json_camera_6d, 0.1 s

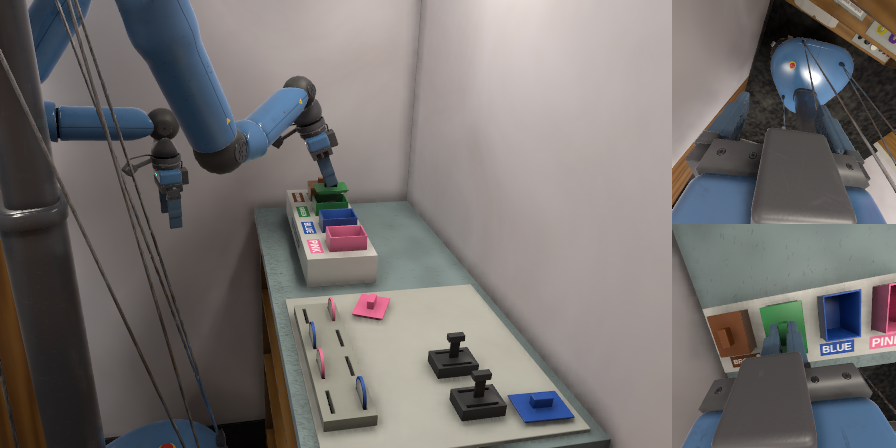R -14 -108 1425, 31 85 42, 19 38 -91, 13. L -400 -22 1424, -2 92 40, 44 36 -82, 94. Base. Camera 617, 2 -92 -40
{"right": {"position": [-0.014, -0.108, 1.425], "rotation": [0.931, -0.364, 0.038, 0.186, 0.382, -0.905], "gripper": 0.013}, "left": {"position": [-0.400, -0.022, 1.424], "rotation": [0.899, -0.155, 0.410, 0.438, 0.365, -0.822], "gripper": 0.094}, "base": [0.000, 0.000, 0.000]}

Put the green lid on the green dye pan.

{"right": {"position": [-0.015, -0.101, 1.433], "rotation": [0.931, -0.363, 0.038, 0.188, 0.388, -0.902], "gripper": 0.000}, "left": {"position": [-0.400, -0.021, 1.423], "rotation": [0.899, -0.155, 0.410, 0.438, 0.365, -0.822], "gripper": 0.094}, "base": [0.000, 0.000, 0.000]}
